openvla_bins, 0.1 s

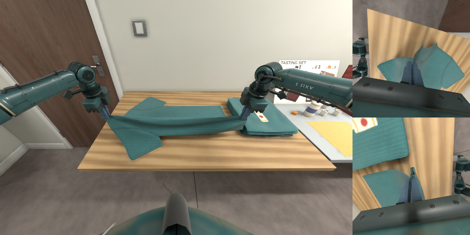R 310 -7 577, 0 68 73, 0 73 -68, 5. L -318 -8 578, 0 68 73, -1 -73 68, 3. Base. Head 0 40. Camera 525, 0 -77 -64

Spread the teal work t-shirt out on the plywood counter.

128 122 121 131 128 128 15 128 122 121 132 128 128 1 128 128 128 128 128
